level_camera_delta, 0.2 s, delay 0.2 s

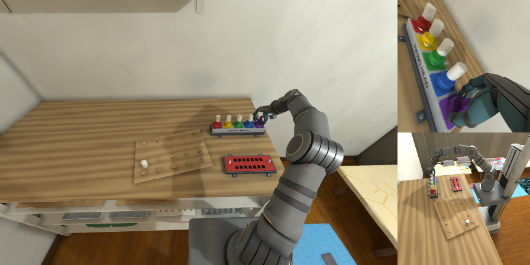R 319 516 585, 2 100 -1, -47 2 88, 33, tips 13 16 105, 20 62 105, 6 61 105. Base. Camera 583, 0 72 70, 100 0 0

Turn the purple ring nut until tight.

R503500499501458502494t499501500i500494500m500497500 B500500500
